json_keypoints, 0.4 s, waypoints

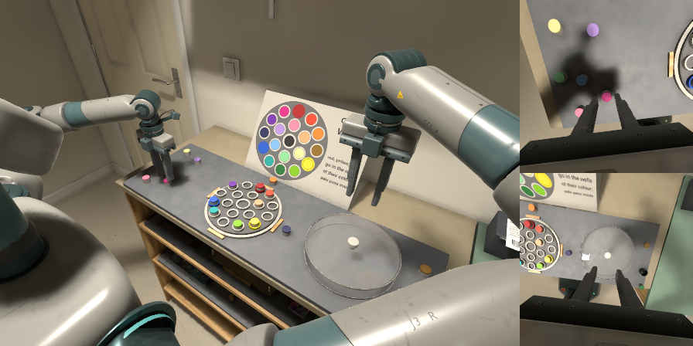R 560 -269 248, 0 0 -100, 0 -100 0, 44. L 500 368 58, 0 0 -100, 0 -100 0, 40. Base. Camera 54 -364 664, 64 47 -61, 58 -81 -1
{"right": {"points": [560.0, -268.1, 367.8, 559.8, -236.7, 247.7, 559.8, -300.7, 248.0]}, "left": {"points": [499.8, 368.2, 178.4, 500.1, 338.2, 58.5, 499.9, 398.0, 58.4]}, "base": [0.0, 0.0, 0.000]}

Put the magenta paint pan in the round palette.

{"right": {"points": [559.9, -268.1, 367.9, 559.7, -236.7, 247.7, 559.7, -300.6, 248.0]}, "left": {"points": [500.9, 366.2, 157.4, 501.1, 336.3, 37.5, 501.0, 396.0, 37.4]}, "base": [-0.1, 0.1, 0.000]}
